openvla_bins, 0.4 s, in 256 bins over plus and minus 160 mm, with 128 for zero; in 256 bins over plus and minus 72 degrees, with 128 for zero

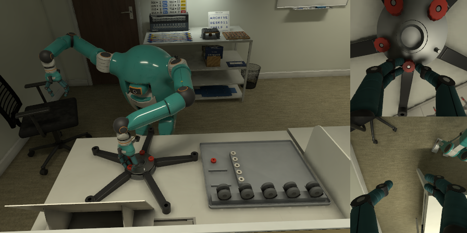R -707 -138 1445, 3 83 56, 100 -5 2, 67, tips 0 -43 145, 12 41 147, -12 42 147. L -212 231 1109, 3 83 56, 77 34 -54, 23, tips 0 22 146, 12 -17 147, -12 -18 147. Base. Camera 872, -3 -82 -56

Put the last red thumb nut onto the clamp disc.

128 128 128 128 128 128 136 128 128 128 128 128 128 128 128 128 128 130 129 129 185 166 6 128 109 120 128 139 122 128 143 122 128 128 128
